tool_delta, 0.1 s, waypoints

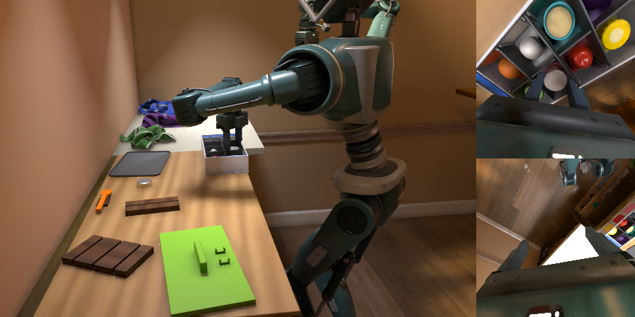R 259 172 1629, 0 100 0, -57 0 -82, 110. L -27 423 1380, 0 100 0, 69 0 72, 43. Base. Camera 1332, -1 32 95, 100 2 0

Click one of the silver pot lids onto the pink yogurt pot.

L500500503500500499510 B500500500
